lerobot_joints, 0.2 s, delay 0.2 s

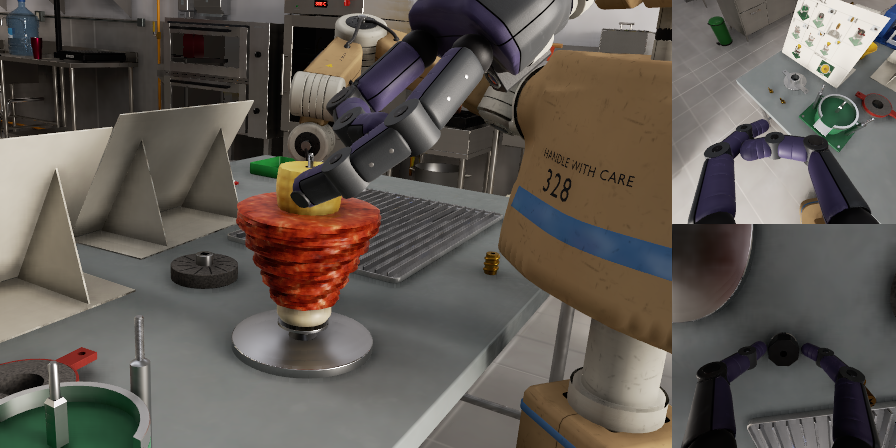R joints 118 54 -130 118 -67 5 -145, 334 -369 865, 0 0 -100, 41 -91 0, 40, tips 0 -29 146, 0 28 147. L joints 133 43 -100 90 -73 -3 -137, 575 316 1203, 75 -6 -66, -7 -100 0, 0, tips 0 -28 105, 0 -25 146. Torso joints 468. Base. Camera 679 622 1267, -35 -89 -27, -93 35 6
{"right_j1.pos": 117.9, "right_j2.pos": 54.1, "right_j3.pos": -130.4, "right_j4.pos": 117.7, "right_j5.pos": -66.8, "right_j6.pos": 4.9, "right_j7.pos": -145.0, "right_grip.pos": 32, "right_thumb_x.pos": 0.0, "right_thumb_y.pos": -28.6, "right_thumb_z.pos": 145.9, "right_index_x.pos": 0.0, "right_index_y.pos": 28.5, "right_index_z.pos": 146.9, "left_j1.pos": 132.8, "left_j2.pos": 43.2, "left_j3.pos": -99.5, "left_j4.pos": 89.6, "left_j5.pos": -72.5, "left_j6.pos": -3.3, "left_j7.pos": -136.7, "left_grip.pos": 0, "left_thumb_x.pos": 0.0, "left_thumb_y.pos": -28.4, "left_thumb_z.pos": 105.1, "left_index_x.pos": 0.0, "left_index_y.pos": -25.4, "left_index_z.pos": 145.9, "t1.pos": 468.0, "forward.pos": 0.0, "left.pos": 0.0, "turn_left.pos": 0.0}

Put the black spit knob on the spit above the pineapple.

{"right_j1.pos": 117.9, "right_j2.pos": 54.1, "right_j3.pos": -130.4, "right_j4.pos": 117.7, "right_j5.pos": -66.8, "right_j6.pos": 4.9, "right_j7.pos": -145.0, "right_grip.pos": 11, "right_thumb_x.pos": 0.0, "right_thumb_y.pos": -1.7, "right_thumb_z.pos": 136.0, "right_index_x.pos": 0.0, "right_index_y.pos": -9.6, "right_index_z.pos": 131.0, "left_j1.pos": 132.8, "left_j2.pos": 43.2, "left_j3.pos": -99.5, "left_j4.pos": 89.6, "left_j5.pos": -72.5, "left_j6.pos": -3.3, "left_j7.pos": -136.7, "left_grip.pos": 0, "left_thumb_x.pos": 0.0, "left_thumb_y.pos": -29.0, "left_thumb_z.pos": 104.1, "left_index_x.pos": 0.0, "left_index_y.pos": -24.9, "left_index_z.pos": 146.2, "t1.pos": 468.0, "forward.pos": 0.3, "left.pos": 0.0, "turn_left.pos": 0.0}
